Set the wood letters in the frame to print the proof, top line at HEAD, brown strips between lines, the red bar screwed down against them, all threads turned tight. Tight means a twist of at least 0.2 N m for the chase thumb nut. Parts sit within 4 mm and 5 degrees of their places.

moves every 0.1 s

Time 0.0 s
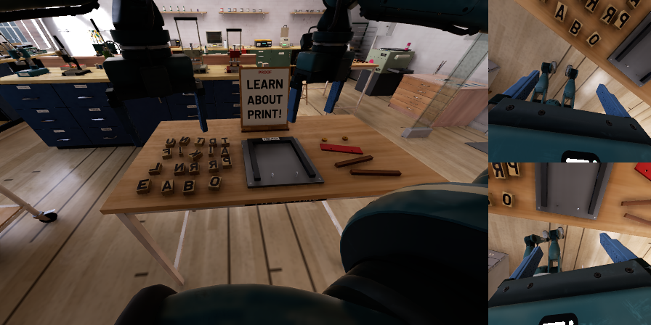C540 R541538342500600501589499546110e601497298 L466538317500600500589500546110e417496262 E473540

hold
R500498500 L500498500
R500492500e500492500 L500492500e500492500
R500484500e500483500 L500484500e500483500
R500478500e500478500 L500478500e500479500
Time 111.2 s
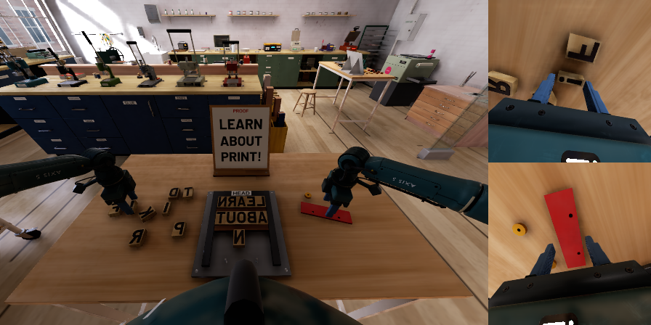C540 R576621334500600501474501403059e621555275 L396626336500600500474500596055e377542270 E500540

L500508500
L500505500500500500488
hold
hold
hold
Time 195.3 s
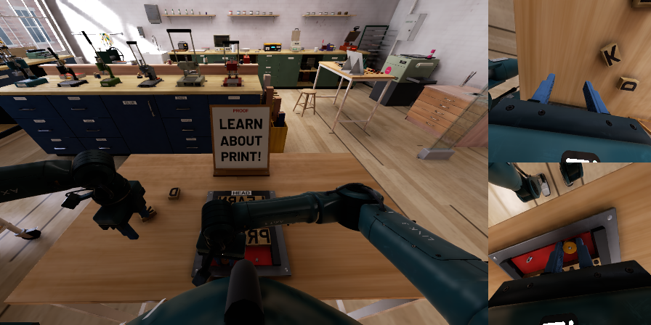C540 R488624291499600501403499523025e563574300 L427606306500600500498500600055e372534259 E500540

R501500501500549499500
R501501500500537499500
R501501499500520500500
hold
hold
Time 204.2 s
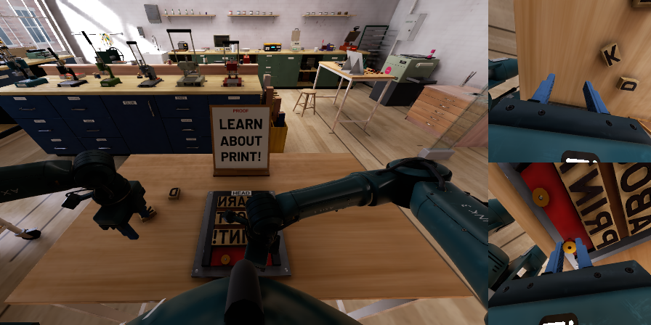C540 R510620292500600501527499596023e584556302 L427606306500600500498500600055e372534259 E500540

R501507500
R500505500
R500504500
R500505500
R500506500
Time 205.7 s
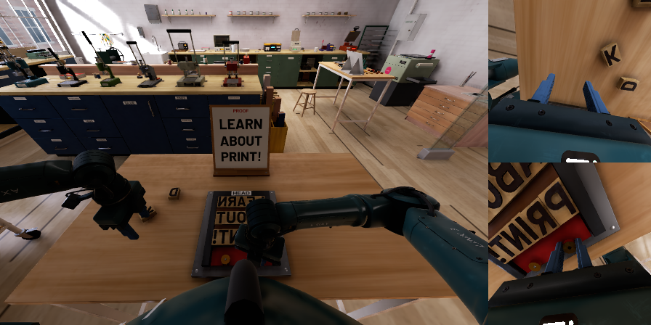C540 R510623292500600502594501465023e585571296 L427606306500600500498500600055e372534259 E500540

R500504500500560500500e501523487
R500504500500560501500e500524485
R500504500500559501500
R500504500499559500500e499515490
R500504500499560500500e499510493
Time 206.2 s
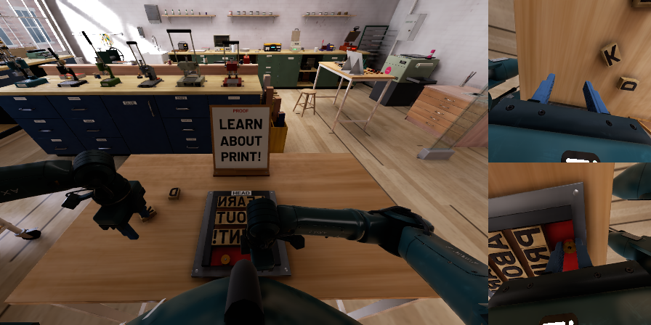C540 R510624292500600501498501400023e584581290 L427606306500600500498500600055e372534259 E500540

R500504500500560500500e500504497
R500504500500559500500e501502498
R500504500500559500500e501502498
R500504500500560500500e501500500
R500504500500560500500e501500500
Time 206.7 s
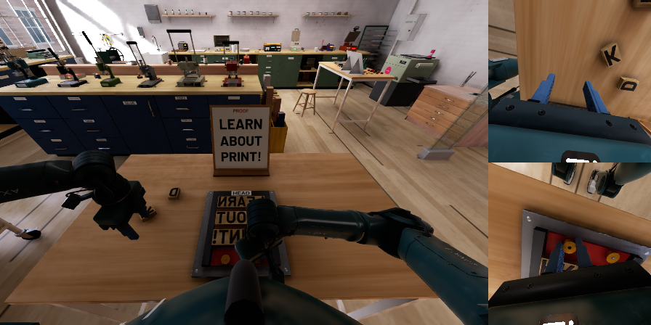C540 R510624292500600501409500459023e584582290 L427606306500600500498500600055e372534259 E500540

R500504500500559500500e501503498
R500504500500559500500e501503498
R500504500500559500500e501502498
R500504500500560500500e501502498
R500504500500559500500e499509493
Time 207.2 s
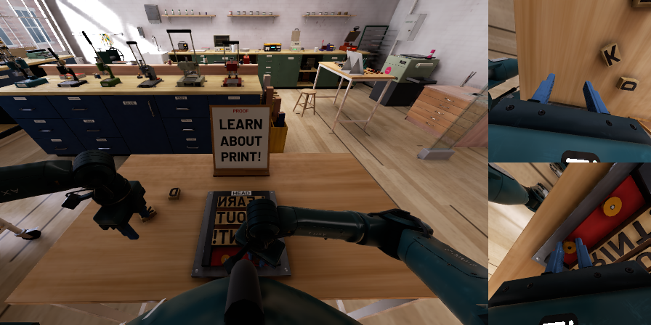C540 R510624292500600501423499564023e584583290 L427606306500600500498500600055e372534259 E500540

R500504500500557500500e497517487
R500504500500551500500e497518486
R500504500500531500500
R500504500500511500500
hold
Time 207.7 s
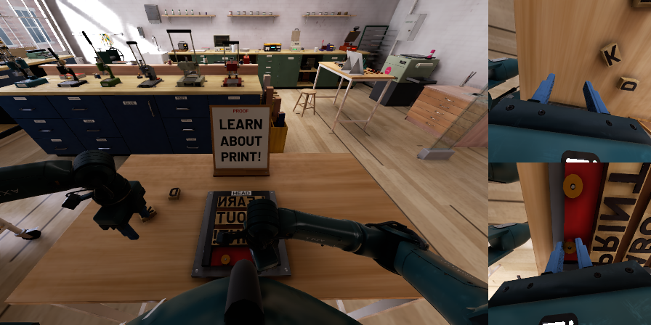C540 R510624292500600501472499596023e583589285 L427606306500600500498500600055e372534259 E500540

hold
R500504500500501500510
R500504500500501500507
hold
hold
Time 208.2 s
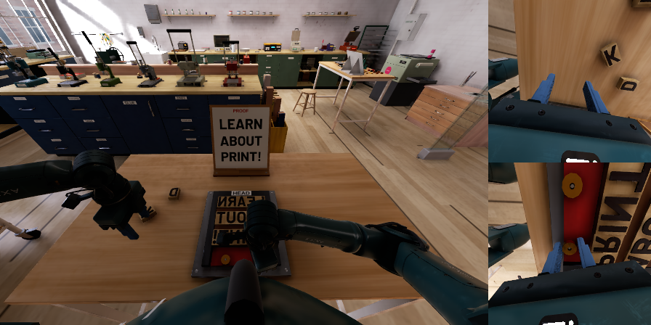C540 R510625292500600501472499596030e583589285 L427606306500600500498500600055e372534259 E500540

R500500500500492500500
R500499500500478500500
R500499500500463500500
R500500500500450500500
R500500500500444500500
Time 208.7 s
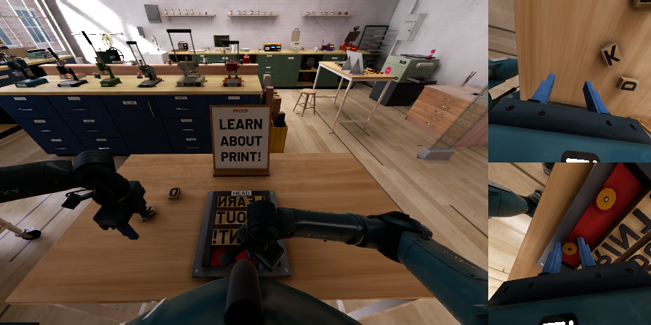C540 R510625292500600502420499560030e584584289 L427606306500600500498500600055e372534259 E500540

R500500500500442500500
R500499500499441500500
R500499500499442500500
R500500500500442500500
R500500500500441500500
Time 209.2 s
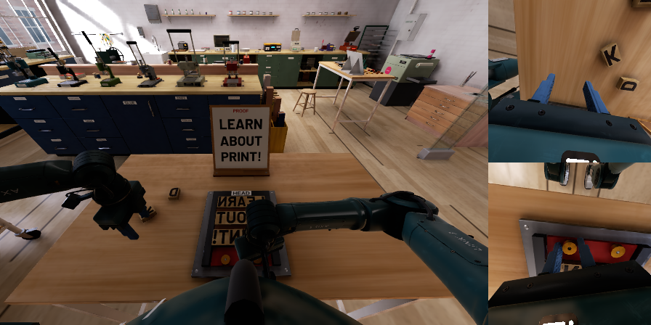C540 R510624292500600501411501455030e585574295 L427606306500600500498500600055e372534259 E500540

R500499500500441500500
R500500500500442500500
R500500500500442500500
R500500500500442500500
R500499500499441500500
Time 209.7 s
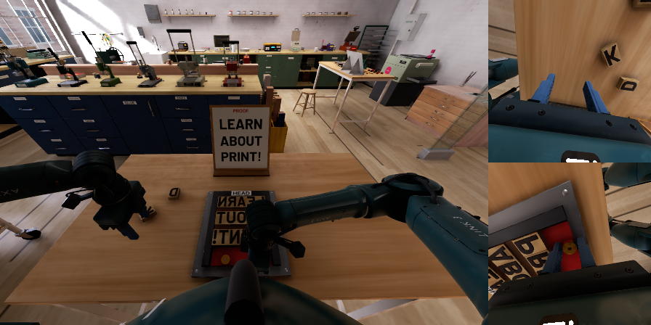C540 R510624292500600501502501400030e584564300 L427606306500600500498500600055e372534259 E500540

R500499500499441500500
R500500501500442500500e498482507
R500500500500442500500
R500499500500441500500
R500499500500441500500
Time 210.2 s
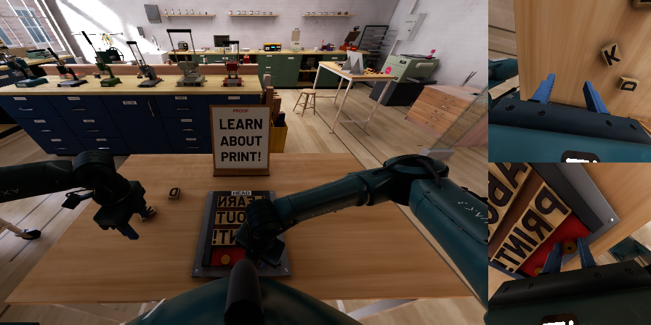C540 R510624292500600501591501458030e583555303 L427606306500600500498500600055e372534259 E500540

R500500500500442500500
R500500500500442500500
R500500500500442500500
R500499500500441500500
R500499501500441499500
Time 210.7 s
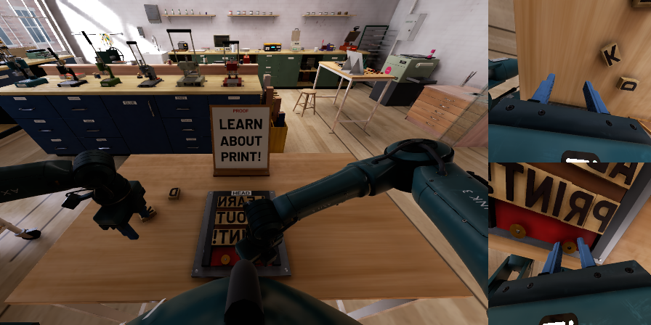C540 R510624292499600501584500554030e581547305 L427606306500600500498500600055e372534259 E500540

R500500500500442499500
R500500500500447500500
R500499500500456500500
R501500500500471500487
R500500500500488500500
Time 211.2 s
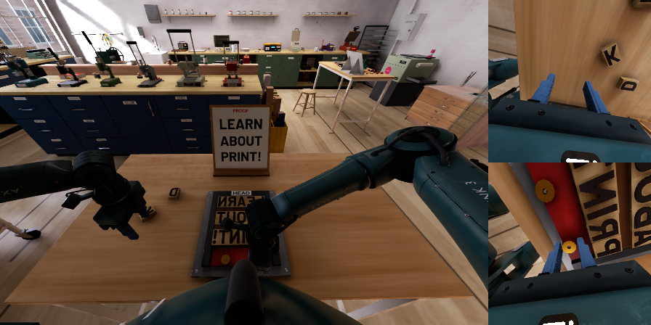C540 R510624292500600501510499600026e579542306 L427606306500600500498500600055e372534259 E500540

R500500500
R500500501500500500500
R500500501500509500500e498499500
R500500501500525500500
R500500501500540500490
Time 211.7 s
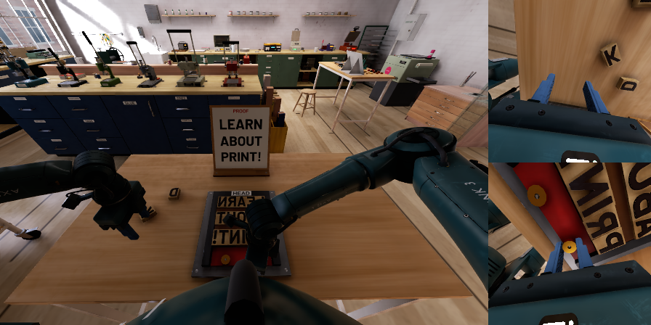C540 R510624292500600501534499594024e579542306 L427607306500600500498500600055e372534259 E500540

R500500501500551500500
R500500501500557500500
R500500501500558500500
R500500501500559500500
R500500501500559500500
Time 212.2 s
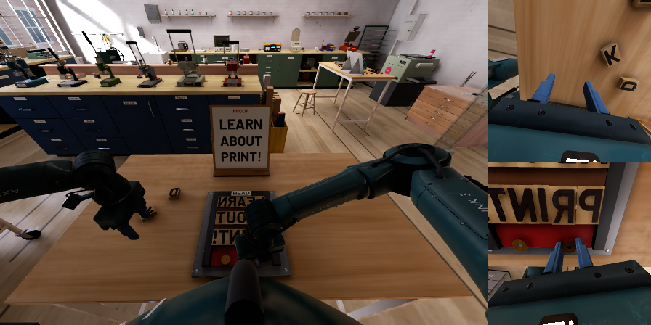C540 R510624291500600501599500514024e581549305 L427607306500600500498500600055e372534259 E500540

R500500501500559500500
R501500501500559501500
R501500501500559501500e505513495
R501500501500558500500
R501500501500558500500
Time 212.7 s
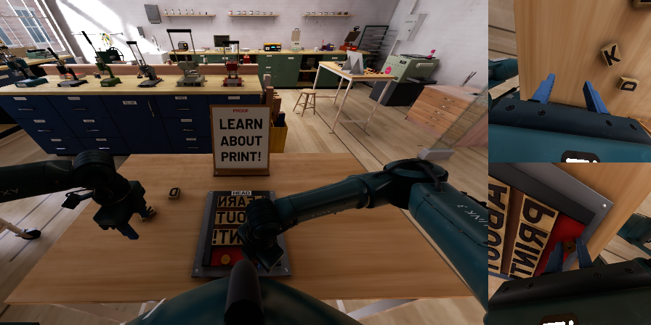C540 R510624291500600501556501417024e584557302 L427606306500600500498500600055e372534259 E500540

R501500501500559500500
R501500501500559500500
R501500500500559500500
R501500500500559500500
R501500500500558500500
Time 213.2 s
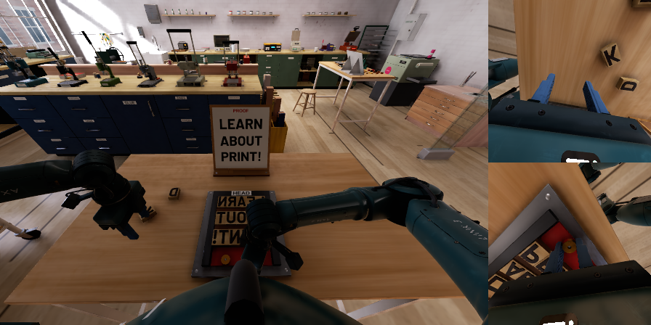C540 R510624292499600501449501414024e585566299 L427606306500600500498500600055e372534259 E500540

R501500500500558500500
R501500500500559500500e501515492
R501500499499559500500
R501500499499558500500
R501500499500558500500
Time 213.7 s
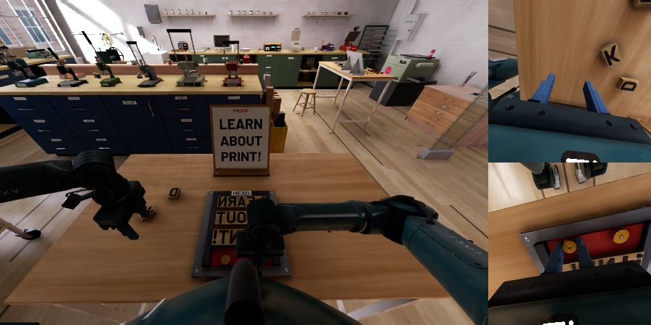C540 R510624292500600501400500508024e585576294 L427606306500600500498500600055e372534259 E500540

R500500499500558500500
R500500499500558500500
R500501499500559500500
R500501499500554500500
R500500499500546500500
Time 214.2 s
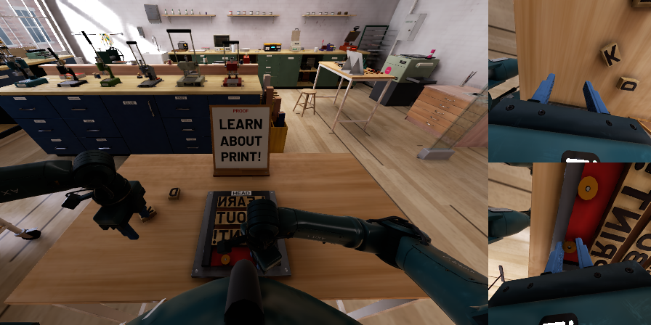C540 R510624292500600501459499591024e583586287 L427606306500600500498500600055e372534259 E500540

R500500499500532501500
R499500499500514501500
Re500498502
hold
hold
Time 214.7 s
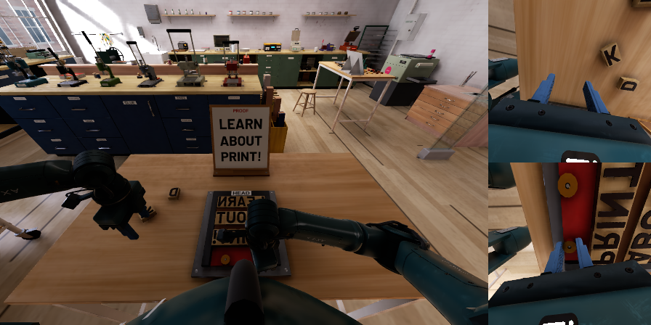C540 R510624292500600501478499598024e583588285 L427606306500600500498500600055e372534259 E500540

R499500500500499500510
R499500500500499500505
hold
R500500500500500500500
R500500500500491500500
